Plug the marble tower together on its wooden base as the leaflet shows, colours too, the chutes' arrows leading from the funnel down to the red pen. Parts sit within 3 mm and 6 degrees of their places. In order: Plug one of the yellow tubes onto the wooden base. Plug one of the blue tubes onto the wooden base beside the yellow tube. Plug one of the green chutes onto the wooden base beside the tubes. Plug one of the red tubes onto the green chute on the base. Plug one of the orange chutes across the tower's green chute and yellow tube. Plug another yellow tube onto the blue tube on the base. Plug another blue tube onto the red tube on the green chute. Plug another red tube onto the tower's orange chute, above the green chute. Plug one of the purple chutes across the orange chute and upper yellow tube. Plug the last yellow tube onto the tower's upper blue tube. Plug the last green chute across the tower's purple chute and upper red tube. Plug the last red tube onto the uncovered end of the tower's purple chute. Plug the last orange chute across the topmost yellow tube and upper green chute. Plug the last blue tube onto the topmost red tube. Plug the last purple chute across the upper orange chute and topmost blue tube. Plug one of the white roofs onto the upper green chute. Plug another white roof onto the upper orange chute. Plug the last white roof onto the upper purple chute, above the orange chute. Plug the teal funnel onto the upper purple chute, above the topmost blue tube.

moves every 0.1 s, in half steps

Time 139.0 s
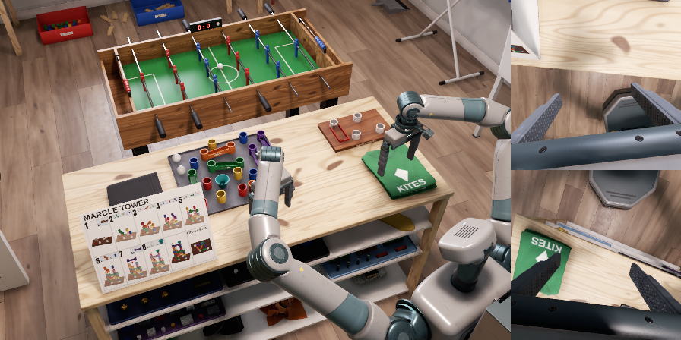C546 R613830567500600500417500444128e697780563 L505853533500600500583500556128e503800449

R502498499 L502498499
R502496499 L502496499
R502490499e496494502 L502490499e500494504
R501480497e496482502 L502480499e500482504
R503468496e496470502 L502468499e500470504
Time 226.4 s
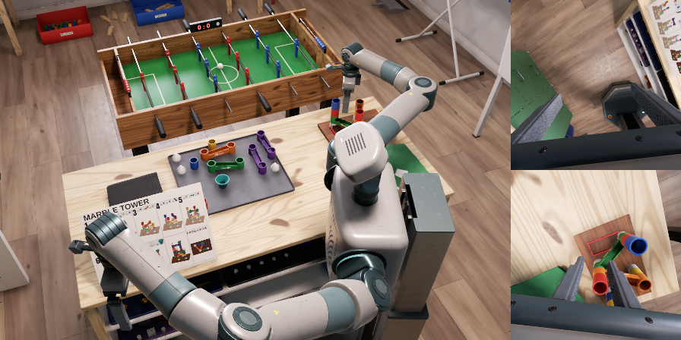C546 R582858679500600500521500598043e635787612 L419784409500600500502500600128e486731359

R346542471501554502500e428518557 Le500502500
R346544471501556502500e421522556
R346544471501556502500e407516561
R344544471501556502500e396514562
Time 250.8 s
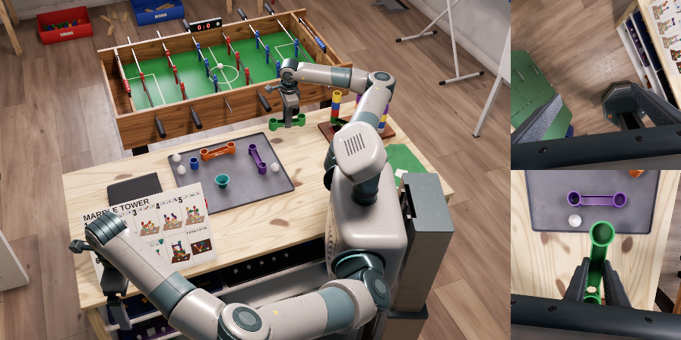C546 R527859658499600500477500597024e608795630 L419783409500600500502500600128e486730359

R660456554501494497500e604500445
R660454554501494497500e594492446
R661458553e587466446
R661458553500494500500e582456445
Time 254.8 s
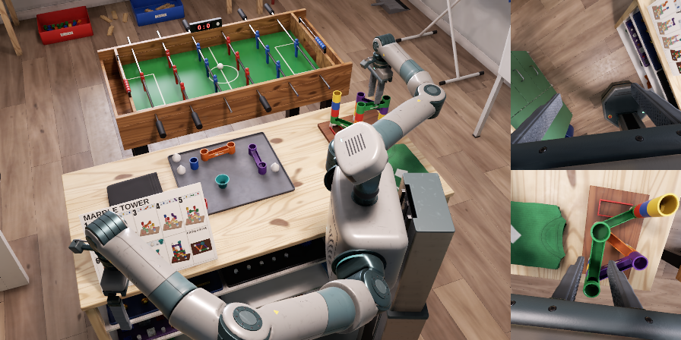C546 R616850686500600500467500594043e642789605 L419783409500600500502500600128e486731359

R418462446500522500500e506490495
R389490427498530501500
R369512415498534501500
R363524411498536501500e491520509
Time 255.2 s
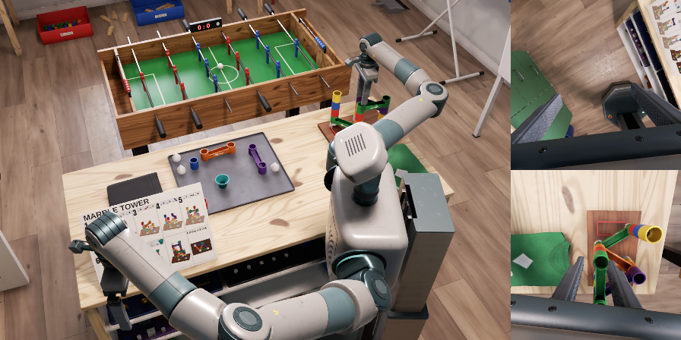C546 R598846676500600500481500598043e643787604 L419783409500600500502500600128e486731359

R360528408499536503500e484520517
R360530408499536503511e473526527
R360532408499536503500e464518535
R360530408499536503500e454520542
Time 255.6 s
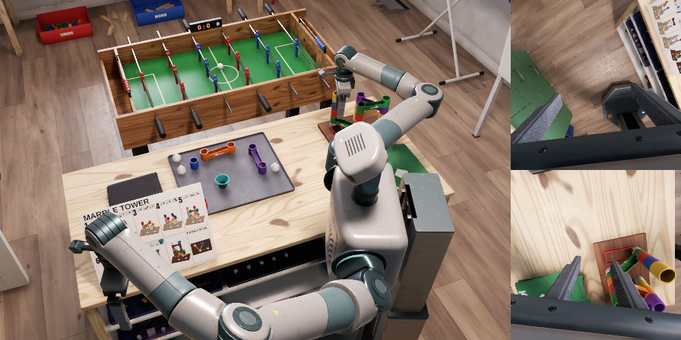C546 R574851661500600501503499600054e639791607 L419783409500600500502500600128e486731359

R360532408499536503500e444518549
R358530409499536503500e430512558
R361532410498536501500e418512564 Le500502500
R360530408498536501500e402512568
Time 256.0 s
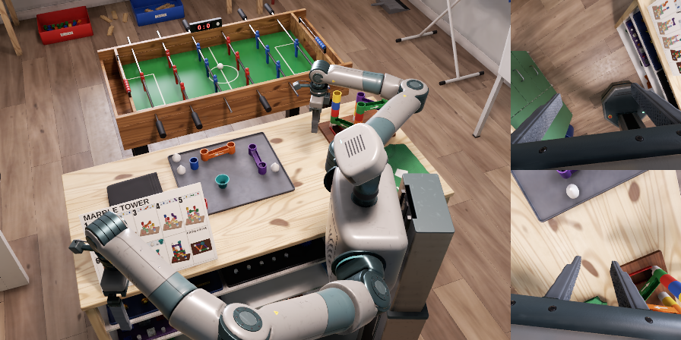C546 R549857647501600501524499597054e629793617 L419784409500600500502500600128e486732359

R360528408499536503500e395508567
R361530410499536503500e381504567
R362530409499536503500e367498565
R362528409499536503500e354492560
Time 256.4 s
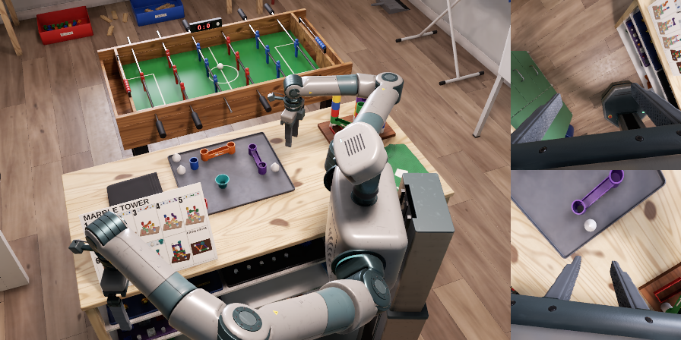C546 R524862633500600501545499589054e609794630 L419783409500600500502500600128e486731359

R362530409499536503500e346492553
R362530409499536503500
R362530409498536501500
R362528409498536501500
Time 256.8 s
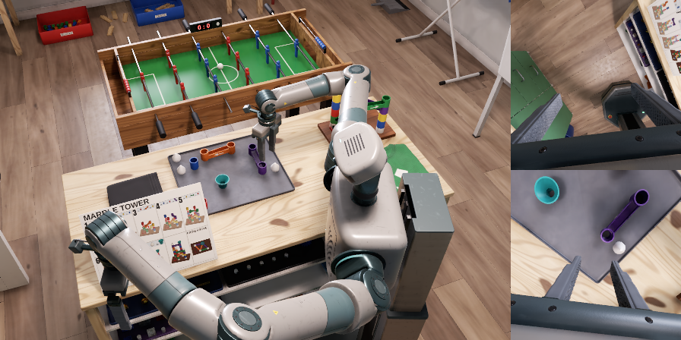C546 R500868618500600500563499578054e581791639 L419783409500600500502500600128e486731359

R361528410499538503500
R362528409499538503500
R362530409501536502500
R362530409501536502500e318492469
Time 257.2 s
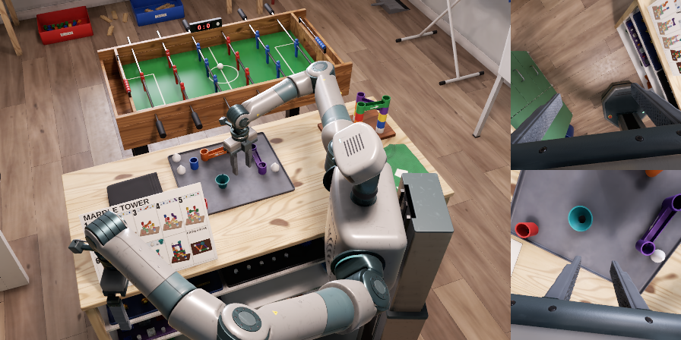C546 R475874604501600500578499562054e550789640 L419783409500600500502500600128e486731359

R361530410501536502500e323492457
R363530411499536503500e332496444
R372536415499534503500e347504437
R385540425499530503500
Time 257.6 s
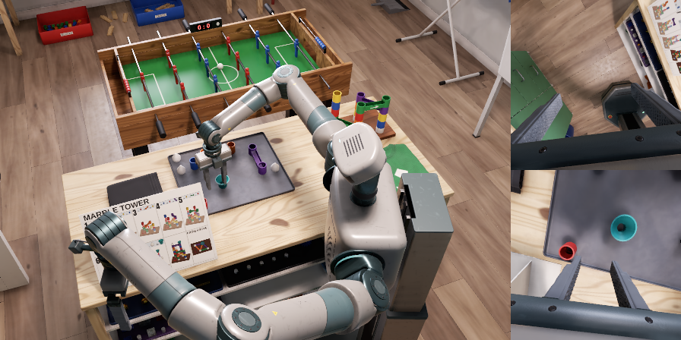C546 R450880589501600500590499544054e520788632 L419783409500600500502500600128e487731359

R418542446501522502500
R451538468
R480526487501506502500
R496512495
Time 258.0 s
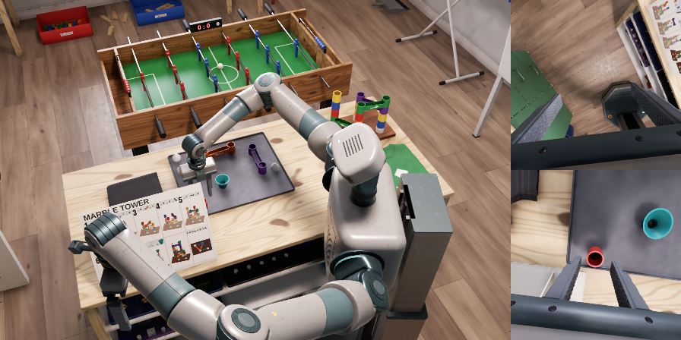C546 R439887582501600500594499535054e507791626 L419783409500600500502500600128e487730358

hold
hold
hold
R502510499
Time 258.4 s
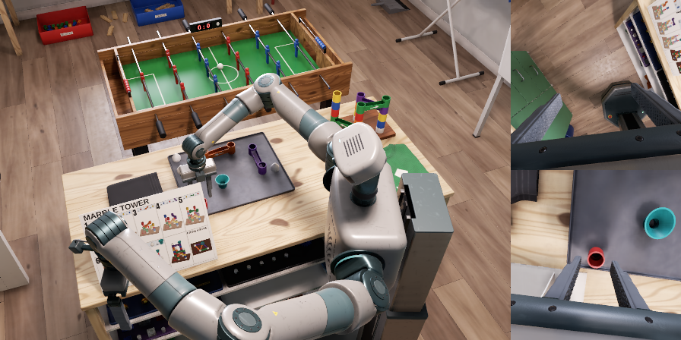C546 R439887582500600500594500534054e507791625 L419783409500600500502500600128e487730358

R502526499
R502548499
R502562499
R502560499
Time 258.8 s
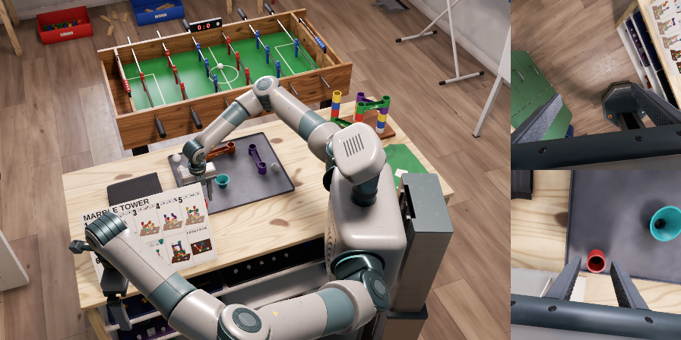C546 R439894582501600500594499534054e505794625 L419783409500600500502500600128e487730358

R502548499
R502528499
R502512499499500503460
R502504499499500503460
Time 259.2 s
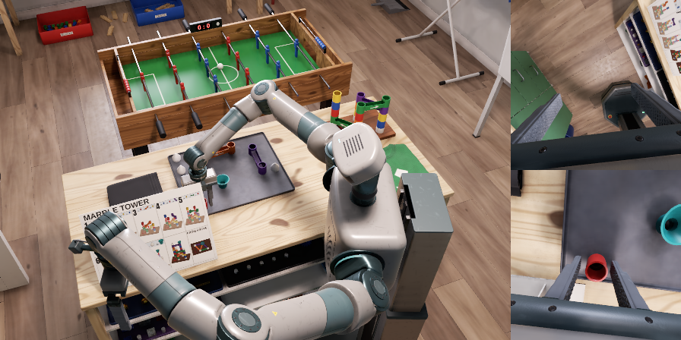C546 R439901582500600500594500534047e504798624 L419783409500600500502500600128e487730358

R502500499500500500460
R502498499500500500490
R502496499500500500490
R502482499500500500490
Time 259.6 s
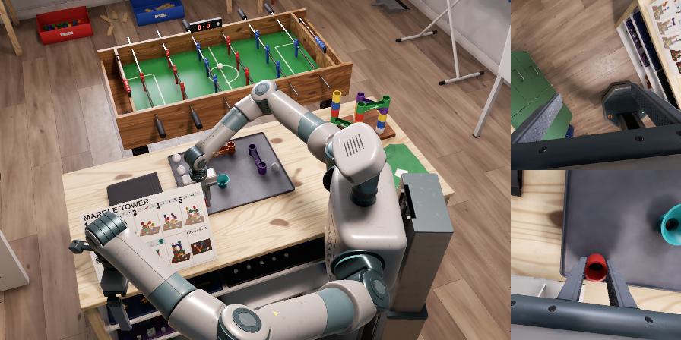C546 R439901582500600500594500534034e504798624 L419783409500600500502500600128e487730358

R502460499
R502420499e509462509
R504384498e512448512
R504352498
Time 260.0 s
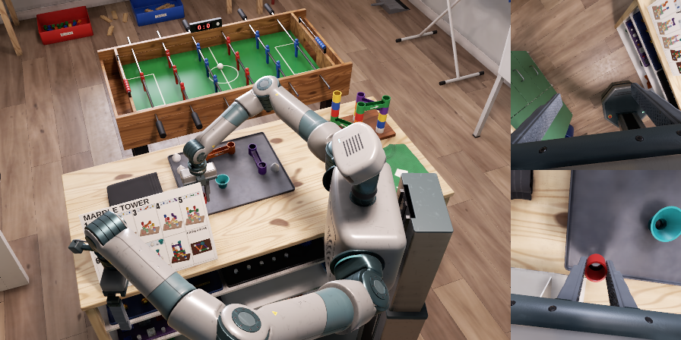C546 R439890582500600500594500534034e507792625 L419783409500600500502500600128e487730358

R504342498
R504348500
R509366505
R532392524
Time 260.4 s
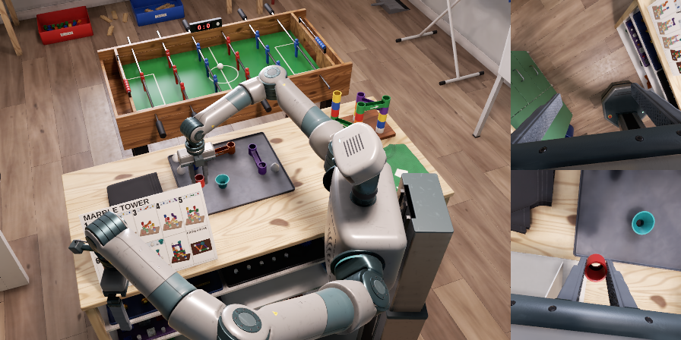C546 R439865582499600500594501534034e511784628 L419783409500600500502500600128e487730358

R560416546
R594442574
R618462592
R630478602
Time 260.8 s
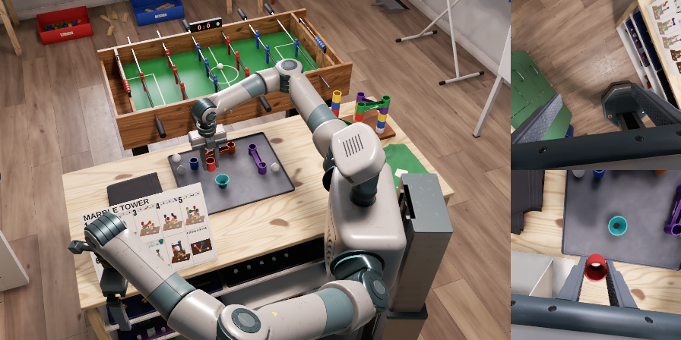C546 R452853593499600500594501534034e527782635 L419783409500600500502500600128e487730358

R633488604
R633492604
R633492604
R633490604e659538507
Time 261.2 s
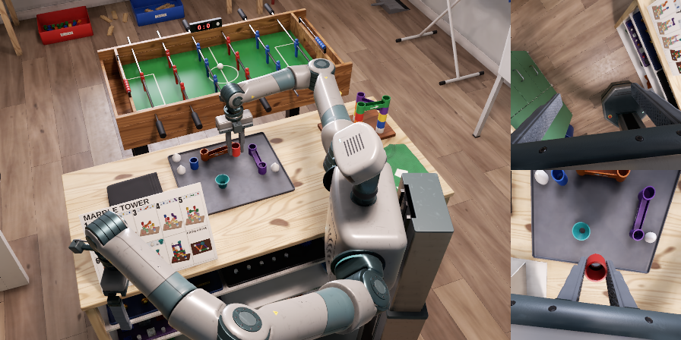C546 R476851610499600500594501534034e556787641 L419783409500600500502500600128e487730359

R634490606e653540499
R634490606e650544489
R634492606e642540480
R633492604
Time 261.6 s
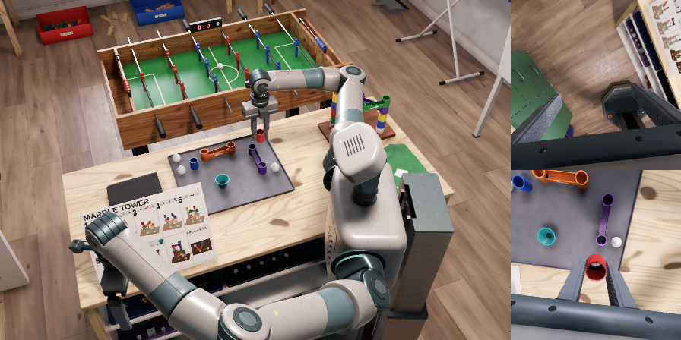C546 R499850628499600499594501534034e583795638 L419783409500600500502500600128e486731359

R633490604e626510467
R633490604e622486463
R634490606e620462459
R634488606e604458458
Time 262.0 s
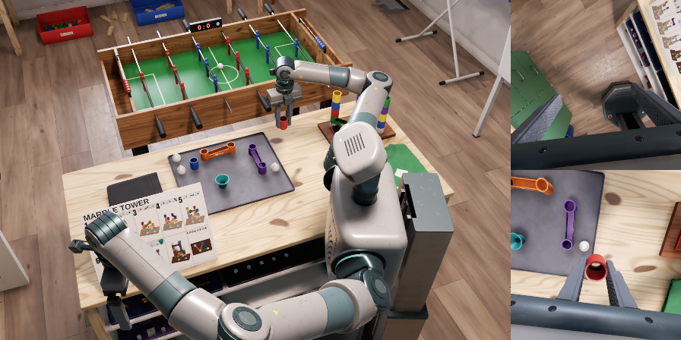C546 R522849646500600499594501534034e605794631 L419783409500600500502500600128e486730359

R634488606
R631486605
R632492607e565492464
R631490605e555496467
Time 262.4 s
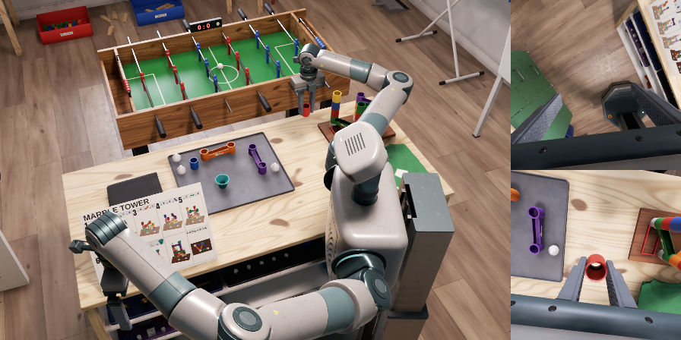C546 R545847663500600499594501534034e620790624 L419783409500600500502500600128e486730359

R633490604e542502473
R633490604
R633492604
R634492606e508492494
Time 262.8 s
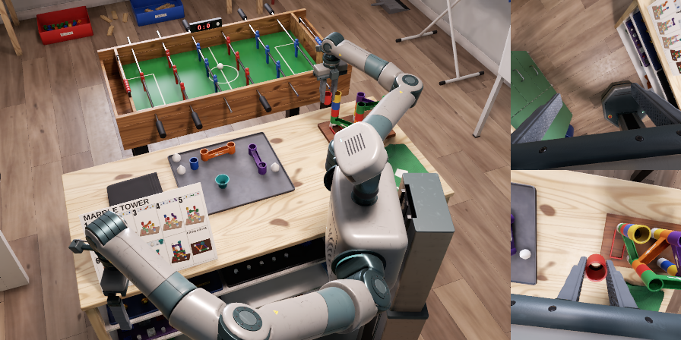C546 R569846681499600499594501534034e626789619 L419783409500600500502500600128e486731359

R632494607
R631502605
R629514604
R621528599
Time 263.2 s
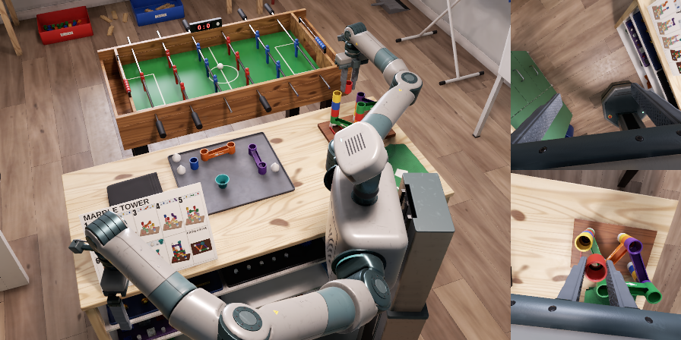C546 R592846698499600499594501534034e624787621 L419783409500600500502500600128e486730359

R607540588504500498500e443512534
R577544563
R544542536
R518528514
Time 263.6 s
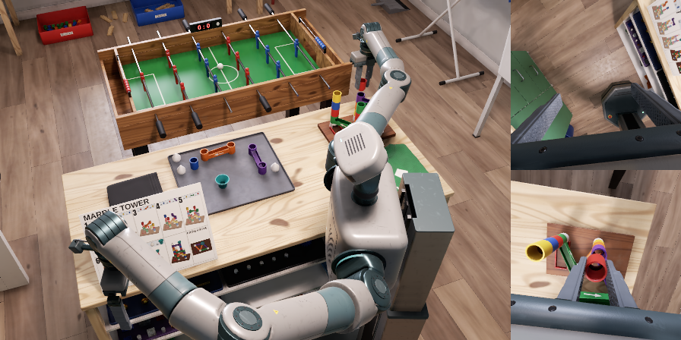C546 R607853710499600499594501534034e616790626 L419783409500600500502500600128e486731359

hold
hold
hold
hold
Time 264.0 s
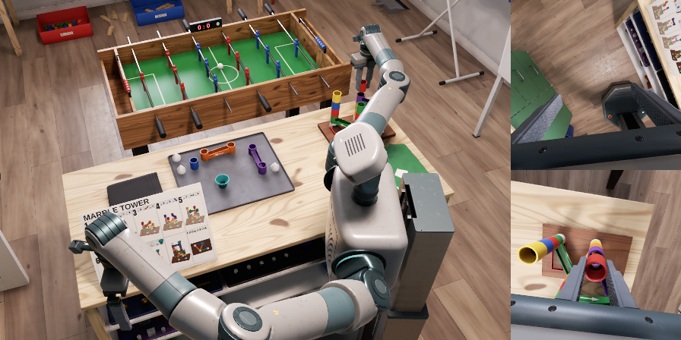C546 R608855711500600500594500534034e616790626 L419783409500600500502500600128e486731359

hold
R502498499
R502506499
R501520497
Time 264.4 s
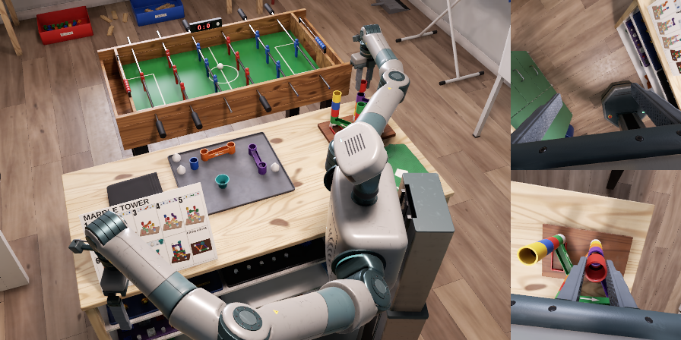C546 R608855711500600500594500534034e616791626 L419783409500600500502500600128e486731359

R501530497
R501532497
R504526498
R504520498
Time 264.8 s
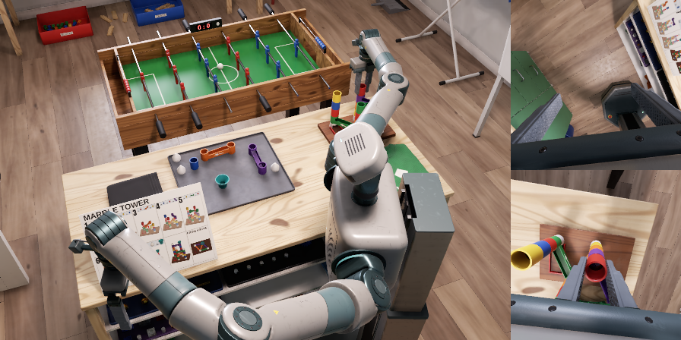C546 R608861711500600500594500534034e616793626 L419783409500600500502500600128e486731359

R504512498
R501506497
hold
hold
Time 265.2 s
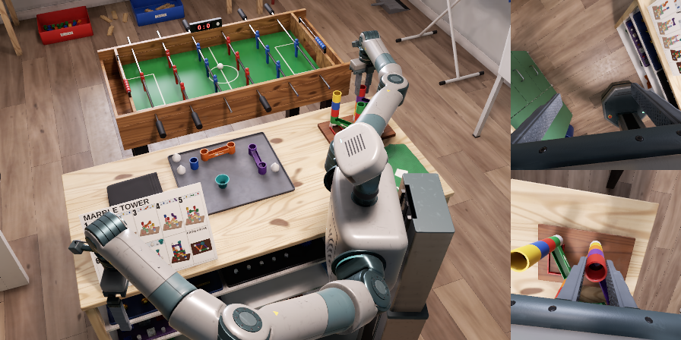C546 R608862711500600500594500534034e615794626 L419783409500600500502500600128e486731359

R501504497501500502520
R501502497
R502500499
R502492499
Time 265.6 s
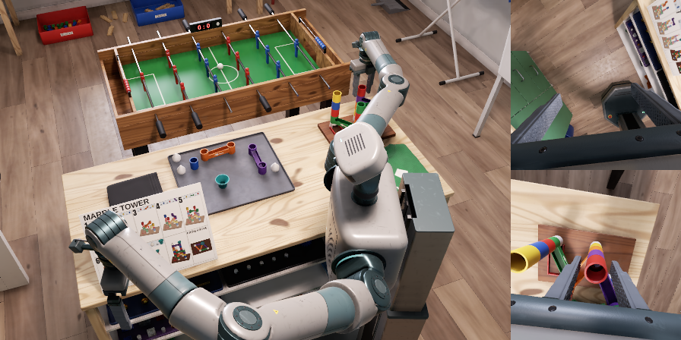C546 R608863711500600501594500534054e616794626 L419783409500600500502500600128e486731359

R501478497
R500462496
R501434497
R497412495500502500500
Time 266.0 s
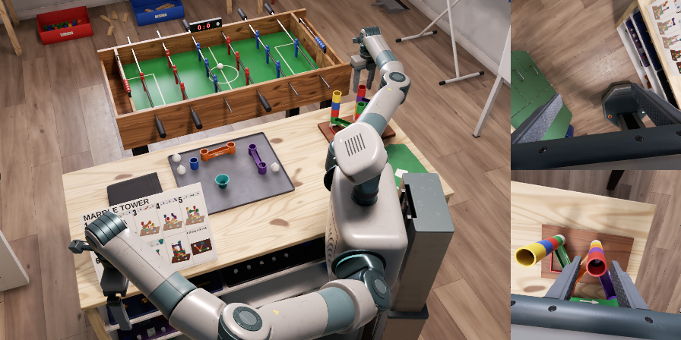C546 R608855711499600501594500534054e617791626 L419783409500600500502500600128e486731359

R472412487500508500500e501462502
R440430473500518500500
R398462460498528501500
R368486448498538501500
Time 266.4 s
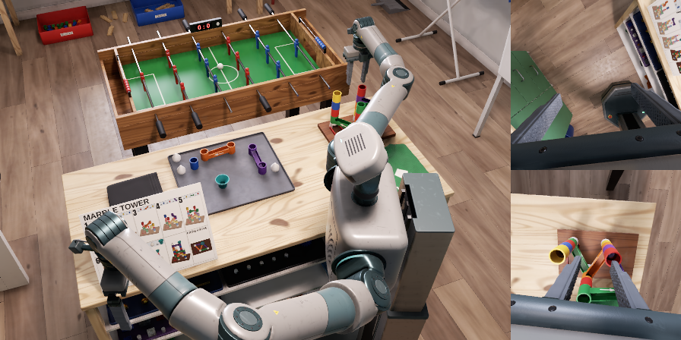C546 R596845707500600501597500523054e618786625 L419783409500600500502500600128e486731359

R348508443498544501500e492516506
R341518437498546501489e480522510
R341526437498546501500e468524516
R342530437498546501500e459522520
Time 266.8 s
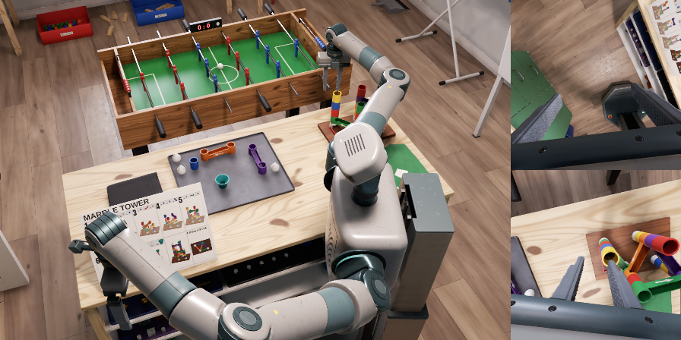C546 R568848698501600501600500497043e616788626 L419783409500600500502500600128e486731359

R343534438499546503500e448520525
R343538438499546503500e438518528
R343540438499544503500e430514530
R343542438498544501500e419508530
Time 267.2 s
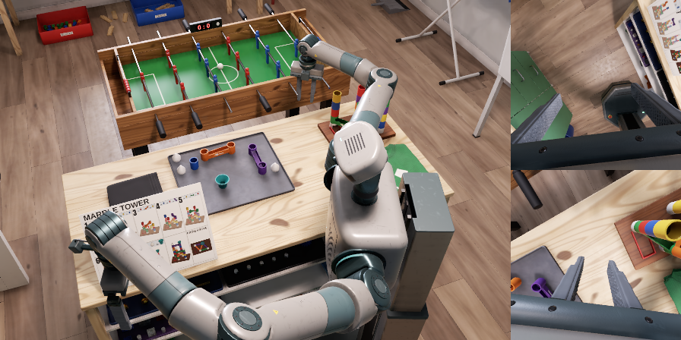C546 R541855689500600501595500470043e606791631 L419783409500600500502500600128e486730359

R344544440498544501500e408506531
R344542440498546501500e399498531
R346542439501546502500e391498528
R348544438501546502500e388492526
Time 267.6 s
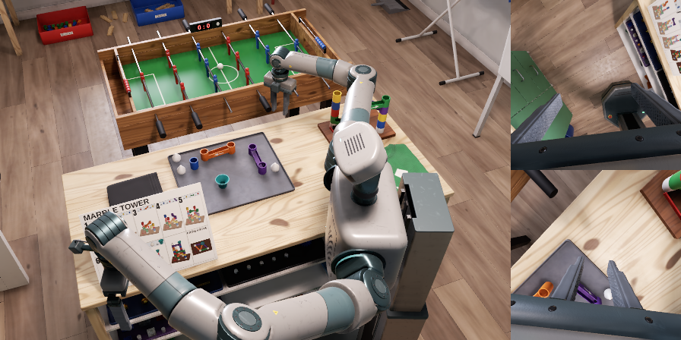C546 R514863679501600500584499445043e590791637 L419783409500600500502500600128e486731359

R346540439501546502500e380490518
R349544440499546503500e369490515
R347542441499546503500
R347542441501544502500
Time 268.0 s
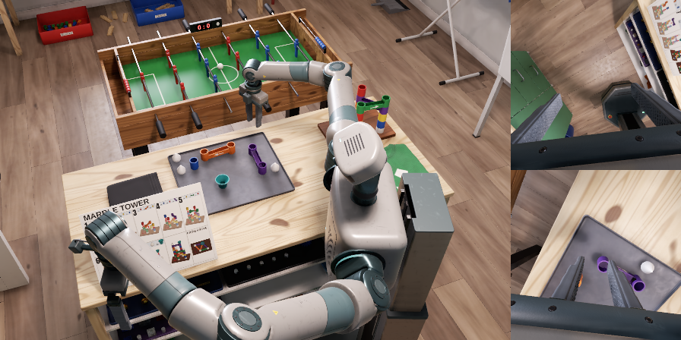C546 R486871670500600500565500424043e568790641 L419783409500600500502500600128e486731359

R346544439500544500500
R348544438501544502500
R357550443501542502500
R373554449501538502500
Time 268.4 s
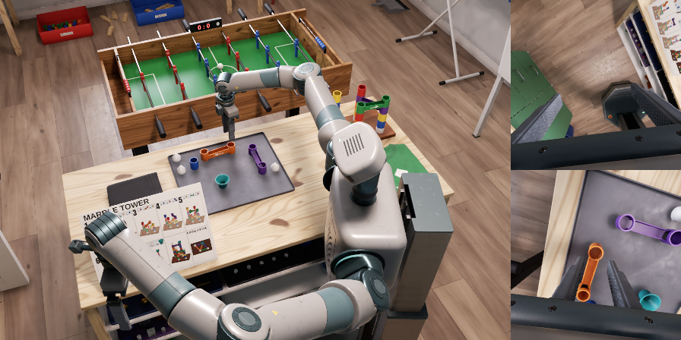C546 R460880661501600500544500410043e542790639 L419783409500600500502500600128e487730358

R409552464501528502500e394512469
R447544477501518502500
R478524491
hold
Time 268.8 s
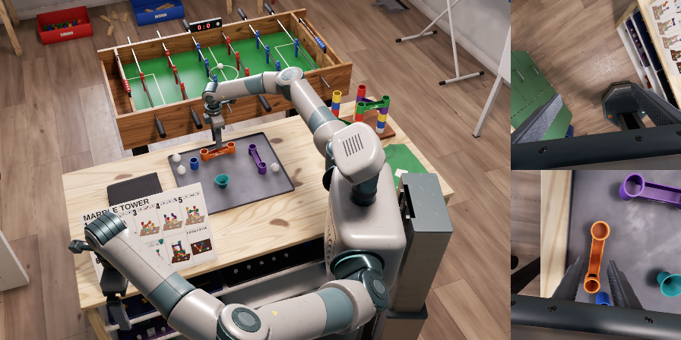C546 R450887658500600500534500406043e528792635 L419783409500600500502500600128e487730358

R502500499
hold
hold
R501510497
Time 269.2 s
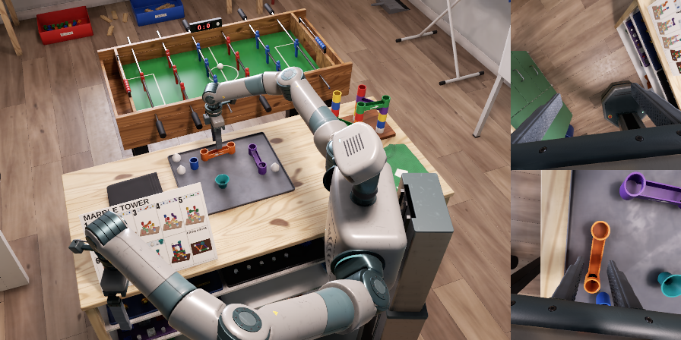C546 R450887658500600500534500406043e528792635 L419783409500600500502500600128e487730358

R501526497
R501548497
R502562499
R501560497
